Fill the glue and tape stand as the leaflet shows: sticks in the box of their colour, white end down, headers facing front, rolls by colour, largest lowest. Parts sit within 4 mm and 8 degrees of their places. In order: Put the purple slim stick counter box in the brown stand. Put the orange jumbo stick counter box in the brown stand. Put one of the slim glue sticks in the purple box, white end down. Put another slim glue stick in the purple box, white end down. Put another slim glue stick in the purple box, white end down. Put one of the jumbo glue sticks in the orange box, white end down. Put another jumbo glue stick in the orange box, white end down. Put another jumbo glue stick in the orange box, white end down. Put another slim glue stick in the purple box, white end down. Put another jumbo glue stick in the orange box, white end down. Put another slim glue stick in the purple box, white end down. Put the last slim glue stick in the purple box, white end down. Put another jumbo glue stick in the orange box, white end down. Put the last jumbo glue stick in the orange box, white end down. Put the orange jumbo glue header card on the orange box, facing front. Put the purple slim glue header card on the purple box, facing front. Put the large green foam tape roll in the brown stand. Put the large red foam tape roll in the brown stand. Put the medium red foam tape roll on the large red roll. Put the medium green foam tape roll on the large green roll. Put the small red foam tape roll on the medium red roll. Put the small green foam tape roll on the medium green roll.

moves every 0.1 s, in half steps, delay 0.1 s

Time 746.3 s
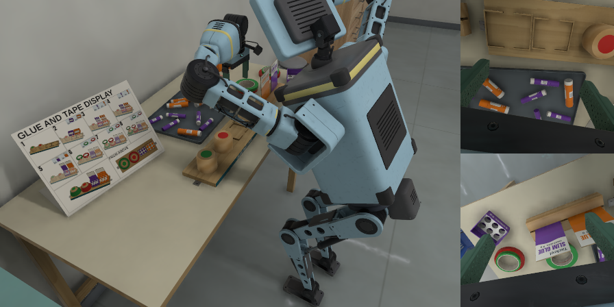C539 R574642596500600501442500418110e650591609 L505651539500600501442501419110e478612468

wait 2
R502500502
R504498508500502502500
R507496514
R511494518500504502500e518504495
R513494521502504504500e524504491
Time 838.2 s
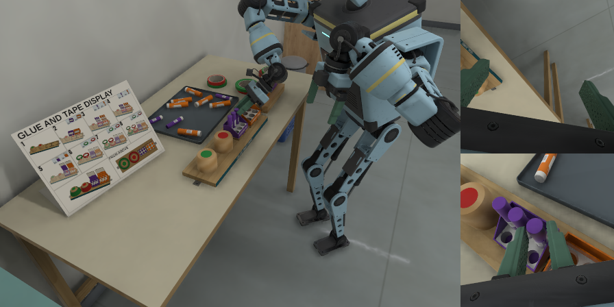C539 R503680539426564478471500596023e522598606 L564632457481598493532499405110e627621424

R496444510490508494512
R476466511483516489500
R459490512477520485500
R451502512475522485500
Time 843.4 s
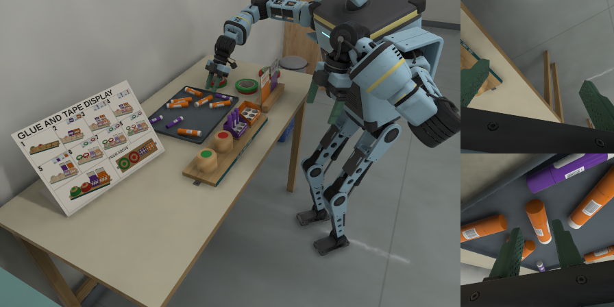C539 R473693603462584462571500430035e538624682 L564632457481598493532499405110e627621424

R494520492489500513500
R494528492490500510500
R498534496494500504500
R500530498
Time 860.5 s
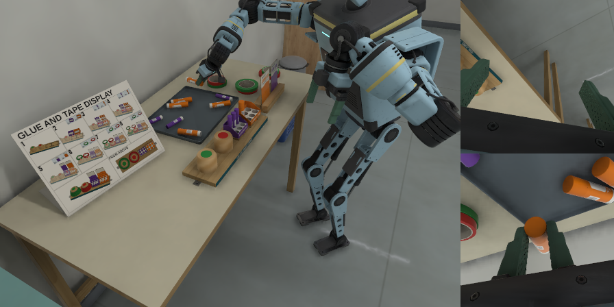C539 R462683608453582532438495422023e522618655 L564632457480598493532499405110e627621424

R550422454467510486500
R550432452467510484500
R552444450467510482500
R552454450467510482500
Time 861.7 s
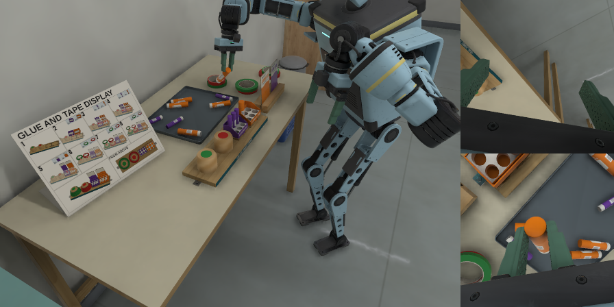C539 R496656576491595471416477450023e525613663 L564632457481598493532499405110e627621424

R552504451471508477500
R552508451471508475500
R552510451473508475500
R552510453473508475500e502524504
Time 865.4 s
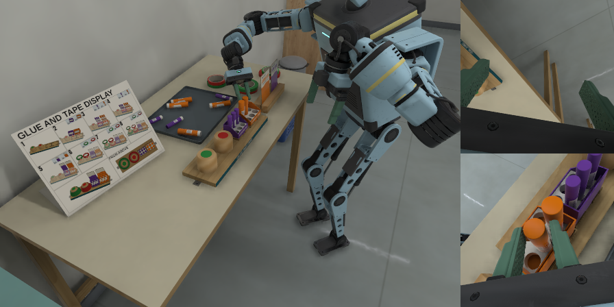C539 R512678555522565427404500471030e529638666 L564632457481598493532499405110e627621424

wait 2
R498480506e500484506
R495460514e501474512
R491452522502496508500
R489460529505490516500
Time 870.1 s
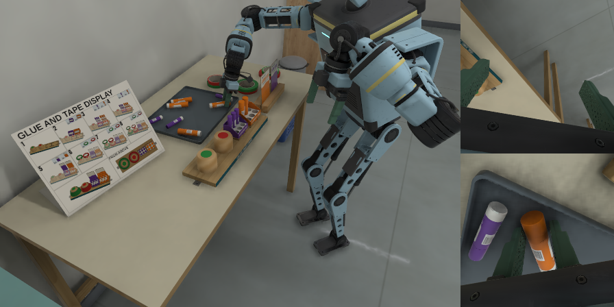C539 R491703588477597494526500403030e525631662 L564632457481598493532499405110e627621424

R500500500500500500496
hold
R500500500500500500496
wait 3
R500478500
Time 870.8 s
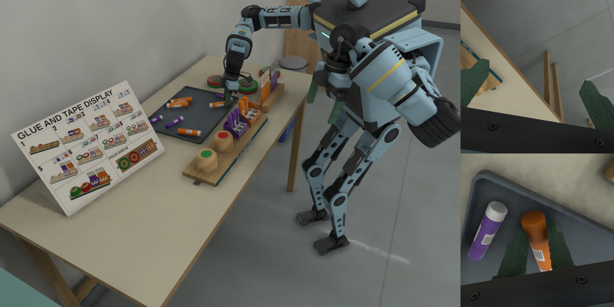C539 R491703588477597494527500404023e525631662 L564632457481598493532499405110e627621424

R500458500498502498500
R504444496492508494500
R510444490486514493500
R513456485479520489500
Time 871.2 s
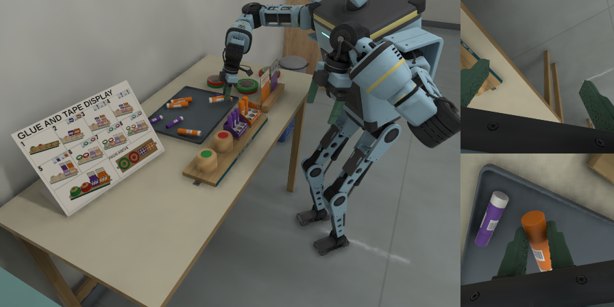C539 R491693588479597490523495403023e526629664 L564632457481598493532499405110e627621424

R515470485475522485500e511492520
R515478483475522483500e511494520
R515478483475524483500
R515480483475524483500
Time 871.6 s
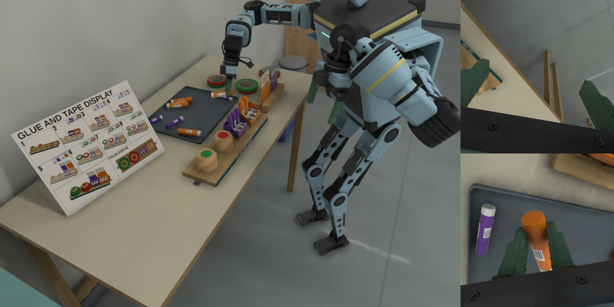C539 R495686584487596476505476403023e528627668 L564632457481598493532499405110e627621424

R515478483475522481500
R517476483477522479500
R515476485477522479500
R515476485477522479500
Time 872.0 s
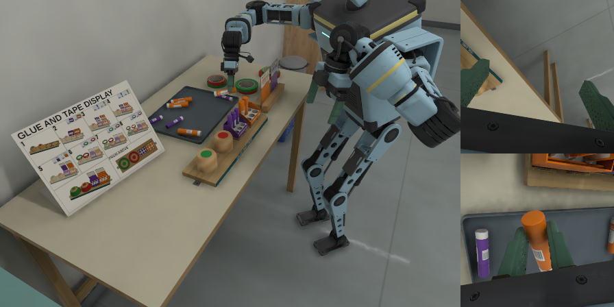C539 R498681581495592460483460410023e530628672 L564632457481598493532499405110e627621424

R515476483479522479500
R517478483479520477500
R517476483479520475500
R515476485481520475500
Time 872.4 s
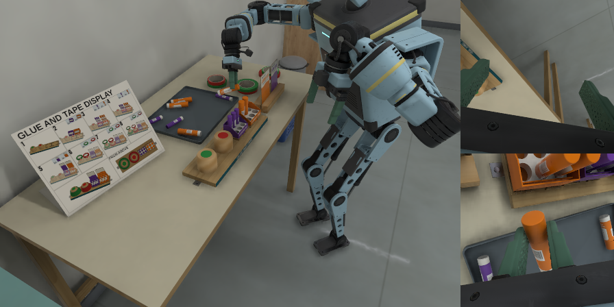C539 R502676577503584446462451422023e533629675 L564632457481598493532499405110e627621424

R515476485481518473500
R515476483481518473500
R515474483481518473500e506498508
R517474485481516471500
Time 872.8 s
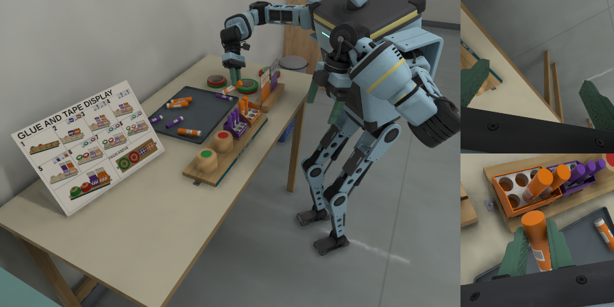C539 R505671573510574433441450436023e535630677 L564632457481598493532499405110e627621424

R515474485483516471500
R515476485483516471500
R515474485483514469500
R515474485483512469500
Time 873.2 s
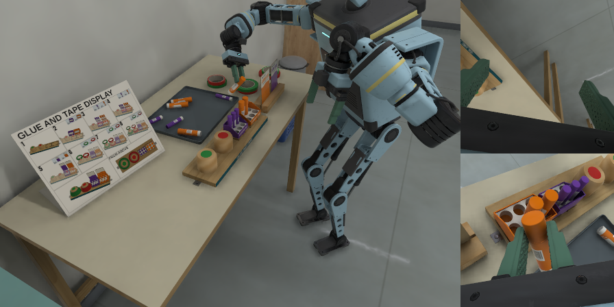C539 R508665570516561422424458451023e536631679 L564632457481598493532499405110e627621424

R515474485485512469500
R515476485485512469500
R517478485484510467500
R517482485484508467500
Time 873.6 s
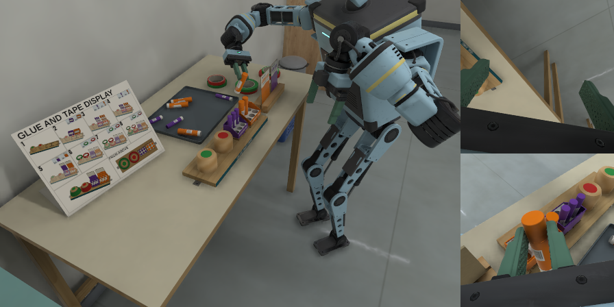C539 R512659567522546414411473463023e538633680 L564632457481598493532499405110e627621424

R515488485484508467500
R515502483484508467500
R515518483486506467500
R513546483491504476500
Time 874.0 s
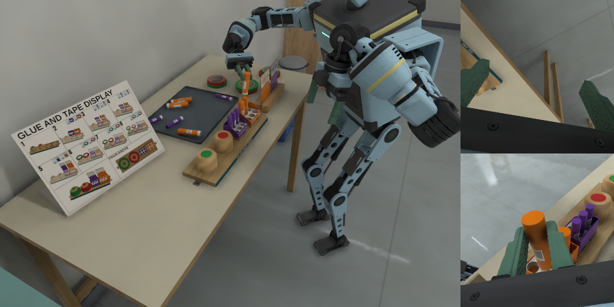C539 R515658564527530408405493470023e539637680 L564632457481598493532499405110e627621424

R509564486495502488500
R506560492
R502544496
R500524498
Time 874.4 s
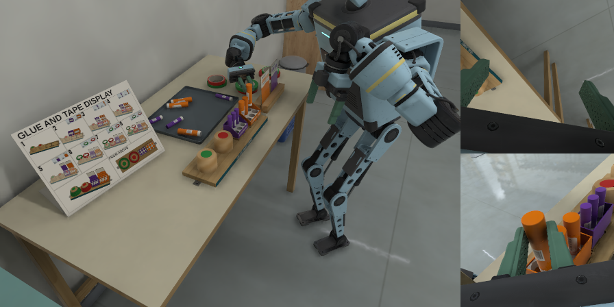C539 R517671561528524407404500471023e539646678 L564632457481598493532499405110e627621424

hold
hold
hold
R498504502500500502500
R496506504
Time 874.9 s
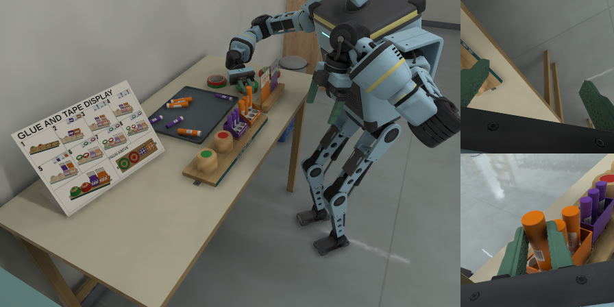C539 R517672561528525407404500471023e539647677 L564632457481598493532499405110e627621424

R496508504
R498508502
R500508502
R500508500
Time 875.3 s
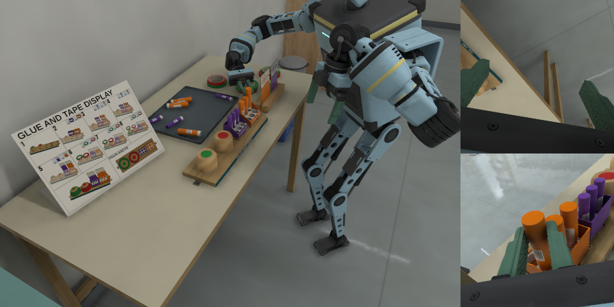C539 R516674562528525407404499471023e540648677 L564632457481598493532499405110e627621424

R500508500
R502508500
R500508500
R500508500
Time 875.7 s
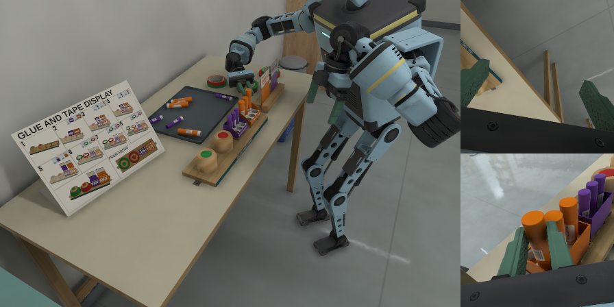C539 R516676562528525407404499471023e540648677 L564632457481598493532499405110e627621424

hold
R500502500
hold
hold
R500506500
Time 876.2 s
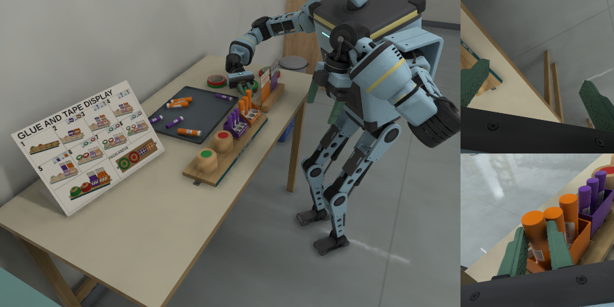C539 R516677562528525407404499471023e540649677 L564632457481598493532499405110e627621424

R500512500
R500514500
R500514500
R500510500
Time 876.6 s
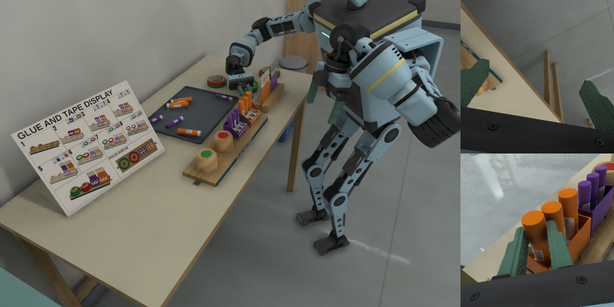C539 R516680562528525407404499471023e540650676 L564632457481598493532499405110e627621424

R500506500498500502510
R500502500500500502507
R502500500500500500500
R500500500
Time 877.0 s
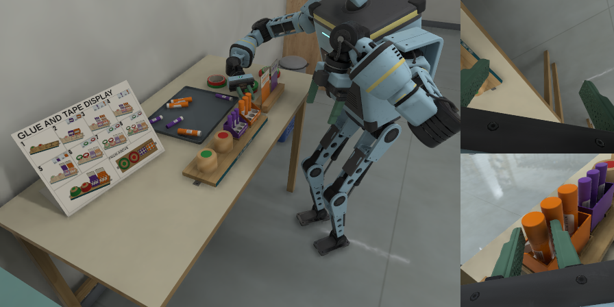C539 R516681562527525407404498471030e540651676 L564632457481598493532499405110e627621424

hold
R500500500
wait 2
R498482506
R495462514
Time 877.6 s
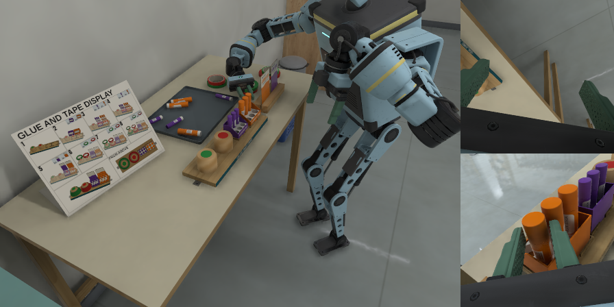C539 R516681562527525407404498471030e540651676 L564632457481598493532499405110e627621424

R493442520502500500500
R489436523504502498496
R479456515514506495500
R470482505526508493500
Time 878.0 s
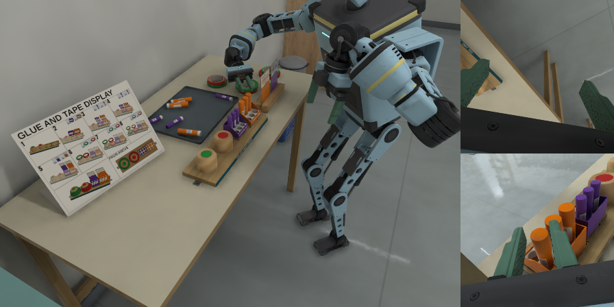C539 R515669566527526407404500472026e541645680 L564632457481598493532499405110e627621424

R458498500532512490500
R450506496534516490500
R442508495534516492500
R436506493532518492500
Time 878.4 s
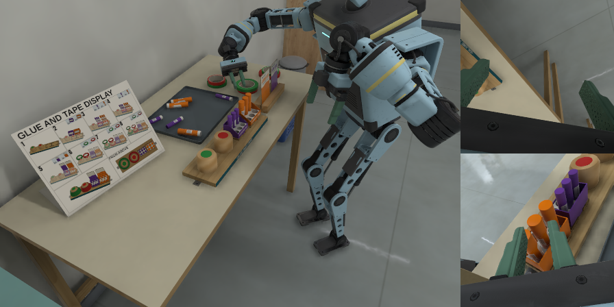C539 R506668566521544412402511482026e536637677 L564632457481598493532499405110e627621424

R430506493532520492500
R426506494532520494500
R422506492530522495500e463466448
R418508492530522497500e465464444
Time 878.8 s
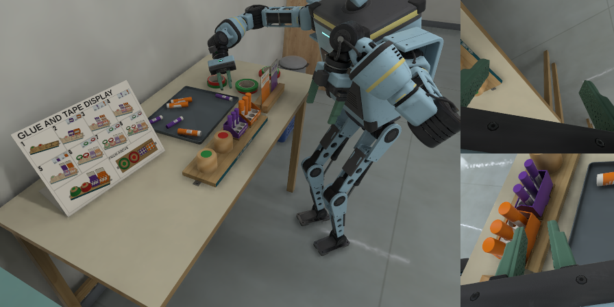C539 R491669565513562423402519499026e529631668 L564632457481598493532499405110e627621424

R416508494528524497500
R418508494528526499500
R420514494528526499500
R424520494526526501500
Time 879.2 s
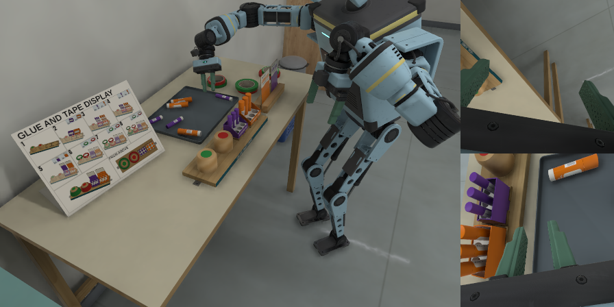C539 R473671563502577436405521521026e522625655 L564632457481598493532499405110e627621424

R428526495526526501500
R432532495524528503500
R438542497524528505500e489492428
R446550497522528505500
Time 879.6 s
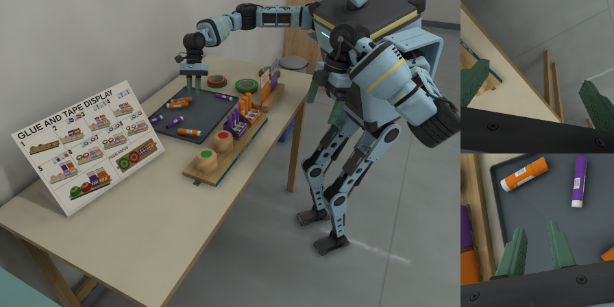C539 R456676562491588452411515544026e517622639 L564632457481598493532499405110e627621424

R454554498520526507500
R466558500518524507500
R478550499512518505500e502500452
R488536499508512504500e502480458
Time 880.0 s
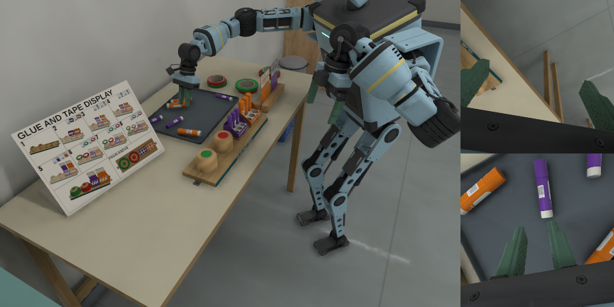C539 R446687562480593470422504562026e516624625 L564632457481598493532499405110e627621424

R492514500e501480476
hold
hold
R500500502
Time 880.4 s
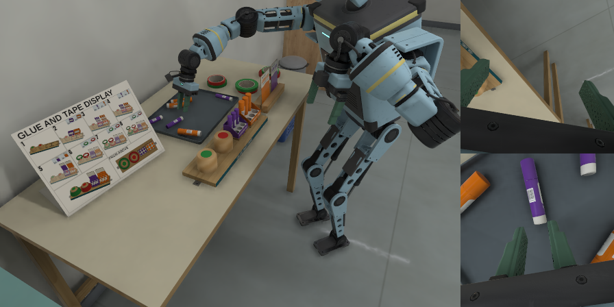C539 R444692562477594474425500566026e516621619 L564632457481598493532499405110e627621424

hold
hold
hold
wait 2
R494512492
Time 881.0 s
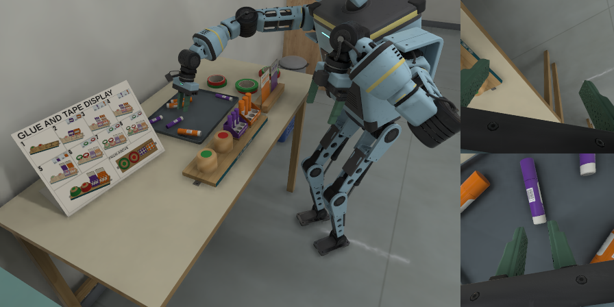C539 R444692562477594474425500566026e516621619 L564632457481598493532499405110e627621424

R485526485
R487536485
R490538490
R494534496
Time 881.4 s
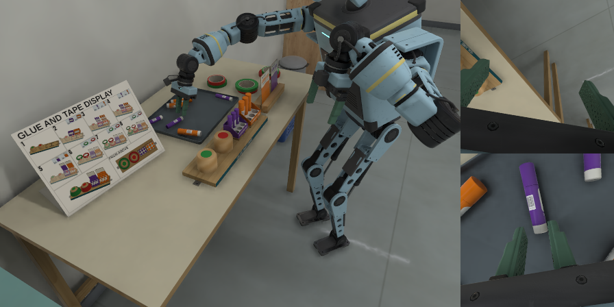C539 R442696560478594474425500566026e517627613 L564632457481598493532499405110e627621424

R500528498
R500516500
hold
hold
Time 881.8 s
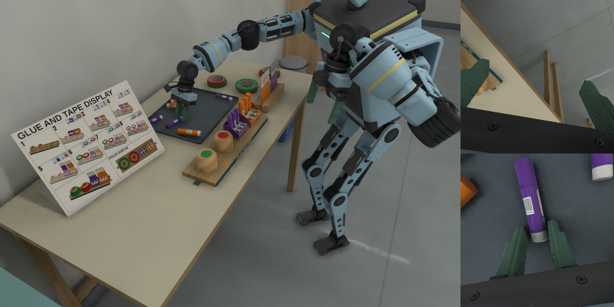C539 R441702559477594474425500566026e518632609 L564632457481598493532499405110e627621424

R500502500502500500496
hold
R500500500500500500496
hold
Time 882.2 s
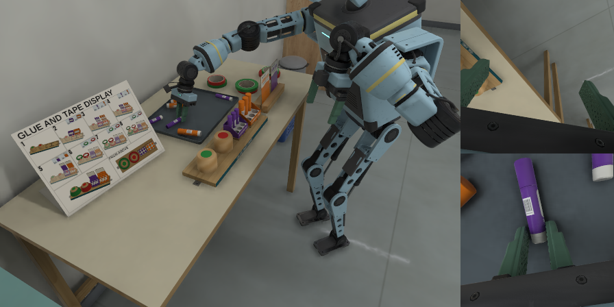C539 R441703559477594475425500566022e519632608 L564632457481598493532499405110e627621424

R500500500500500500496
hold
hold
R500500500
hold
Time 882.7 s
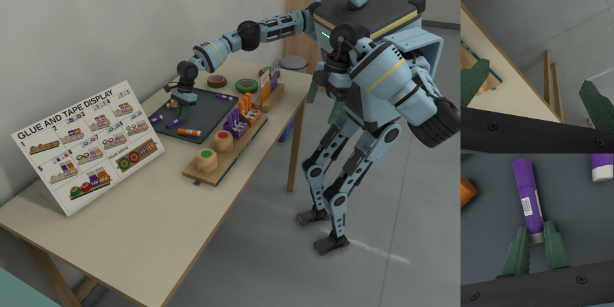C539 R441702559477594475425500566018e519632609 L564632457481598493532499405110e627621424

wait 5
R498478500
R500460504
R511462518
R525482529e491452568
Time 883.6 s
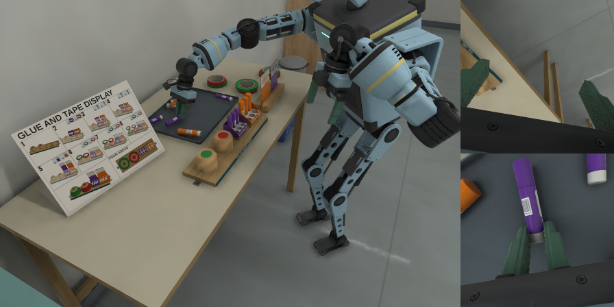C539 R440698559477594475425499566018e518629611 L564632457481598493532499405110e627621424

R521506527e496470550
R513526515e499498520
R506524504e502508506
hold
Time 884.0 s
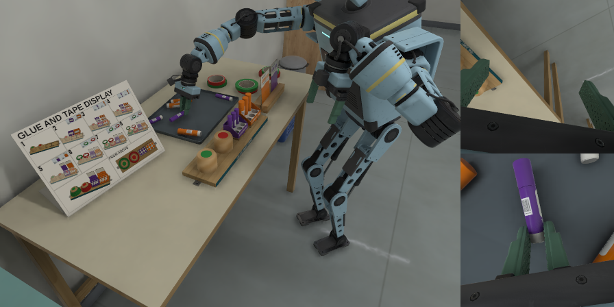C539 R445699565477594475425500566018e516624621 L564632458481598493532499405110e627621424

hold
hold
R500508500
R500514500
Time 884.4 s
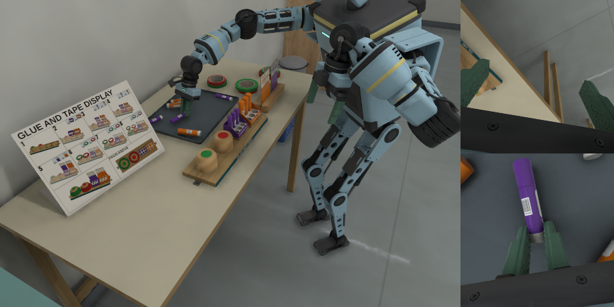C539 R445700564477594475425500566018e516624621 L564632457481598493532499405110e627621424

R500518500
R500516500498502502510
R500510500
R500506500500500500500
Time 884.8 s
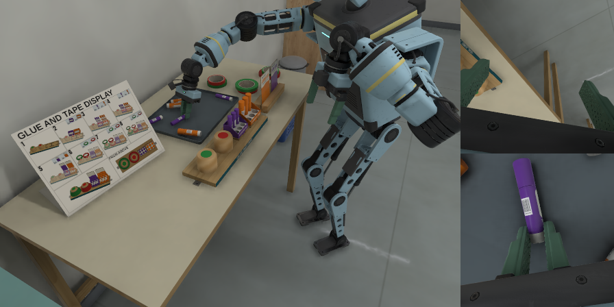C539 R445703564477594474426500567019e516626620 L564632457481598493532499405110e627621424

hold
hold
hold
R502486500
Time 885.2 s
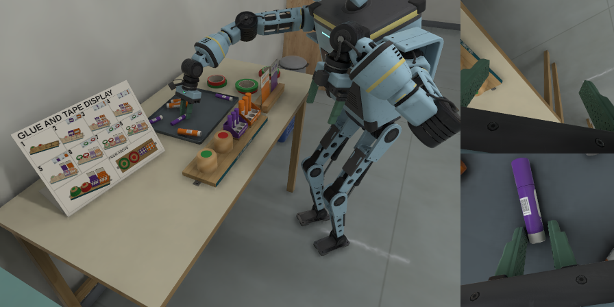C539 R445703565477594474426500567027e516626620 L564632457481598493532499405110e627621424

R506464502e498456508
R512440507500496502500e499422514
R525430515502490504500e503410526
R543438522506480506500e508416542
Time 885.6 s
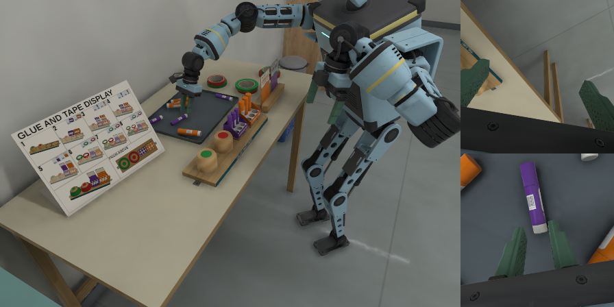C539 R447694565476594474424499565028e516617622 L564632457481598493532499405110e627621424

R557446523508470508500e515422553
R565456523508468508500e517434553
R567456523508468508500
R567456521508466508500e521458559
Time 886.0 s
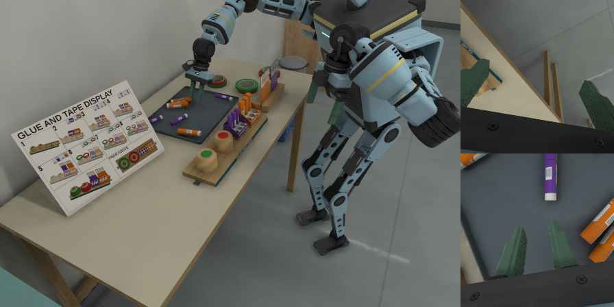C539 R460683570476594474413491548028e519600633 L564632457481598493532499405110e627621424

R567458523508466508500e517480567
R565456521508466508500e519492569
R563456521508468508500e521496567
R559460519508470508500e519506561
